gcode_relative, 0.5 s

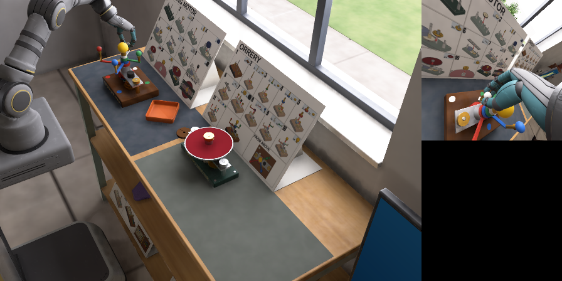R 521 263 162, 0 0 -100, 67 -74 0, 8, tips 12 26 105, 20 47 106, 5 47 105. Base. Camera 2 -1208 1043, 38 64 -66, 86 -51 0

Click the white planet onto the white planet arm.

G91 G1 X0.0 Y0.0 Z0.0 A0.0 B0.0 C0.0 S13.2
M100 (thumb) -0.5 -10.7 2.4
M100 (index) 0.9 6.3 1.4
M100 (middle) 0.2 6.3 1.9
